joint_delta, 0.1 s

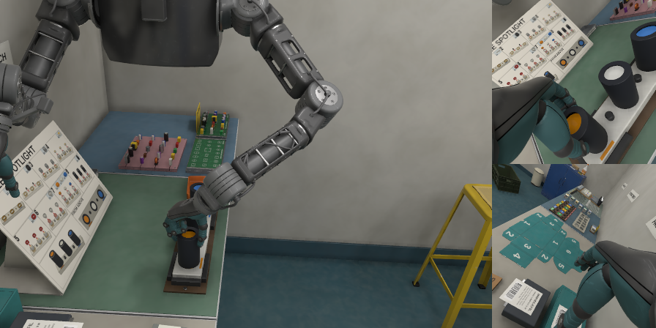R joints 45 12 -24 85 14 -88 22, 679 -162 1163, 0 0 -100, 100 0 0, 96, tips 15 -12 123, 21 106 124, 4 106 125, -13 107 122. L joints 43 41 -69 88 93 -67 -80, 434 129 930, 0 0 -100, 38 93 0, 49, tips 15 -12 125, 24 -77 126, 6 -76 125, -11 -43 56. Torso joints 530. Base. Camera 1300 267 1626, -88 0 -48, -3 100 5

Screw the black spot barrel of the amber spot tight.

R501500500499500500500500 L557419463401514328263485t500482498i499509499m500510497r500500500 B500500500
